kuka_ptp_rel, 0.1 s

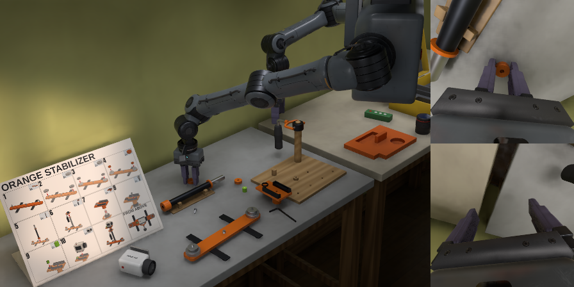R joints 71 60 -90 112 -77 -15 140, 395 -309 104, 0 0 -100, 0 100 0, 94. L joints 73 -14 -148 17 -49 41 53, 626 86 14, 0 0 -100, 100 -4 0, 26. Torso joints 517. Base. Camera -32 1708 1049, 29 -84 -46, -95 -30 -6

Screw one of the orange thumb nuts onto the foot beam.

R: PTP_REL {A1 0.00, A2 -0.20, A3 0.01, A4 -0.23, A5 0.06, A6 -0.01, A7 -0.04}
L: PTP_REL {A1 2.93, A2 2.00, A3 5.91, A4 4.29, A5 -3.79, A6 -4.42, A7 -3.24}
L: GRIP(0.9)
